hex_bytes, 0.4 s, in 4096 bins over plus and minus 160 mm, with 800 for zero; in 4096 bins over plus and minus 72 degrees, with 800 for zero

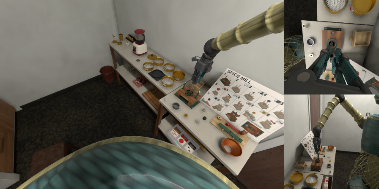R 379 511 569, 0 100 0, 92 0 40, 14. Camera 730, 0 77 64, 100 0 0

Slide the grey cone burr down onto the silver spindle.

80180787B800800800FFF
